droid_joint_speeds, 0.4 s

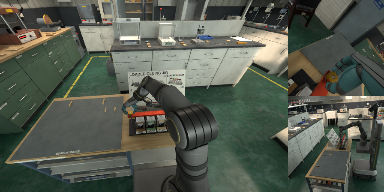R joints -24 14 -14 99 44 68 -99, 429 188 145, 0 0 -100, -3 100 0, 30, tips 13 19 104, 18 62 105, 3 62 105. Torso joints 374. Base. Camera 23 150 633, 74 -8 -67, -10 -99 0

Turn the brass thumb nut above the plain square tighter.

[0.00, 0.00, 0.00, 0.00, 0.00, 0.00, 0.00, 0.59, -0.001, -0.025, 0.005, 0.000, 0.011, 0.002, 0.001, 0.007, 0.003, 0.000, 0.000, 0.000, 0.000]
